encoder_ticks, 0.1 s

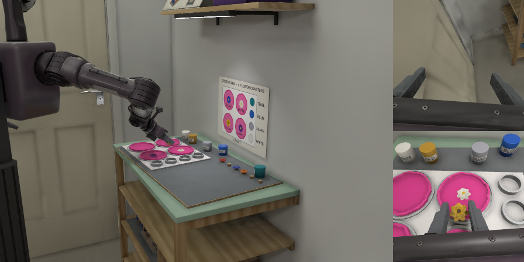R joints 51 69 -83 113 -17 -57 -68, 544 -316 876, 72 -25 -65, -33 -95 0, 31. L joints -15 118 -80 112 61 12 -124, 304 497 918, 78 -23 -58, -53 -73 -42, 110. Torso joints 743. Base. Camera -789 -1325 1389, 81 52 -27, 54 -84 0
2631,2835,1105,3334,1852,1394,1279,31,1877,3393,1134,3327,2747,2183,639,110,743,0,0,2048

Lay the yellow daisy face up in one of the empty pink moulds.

2622,2763,1119,3346,1816,1327,1297,30,1877,3393,1134,3327,2748,2183,639,110,743,0,0,2048
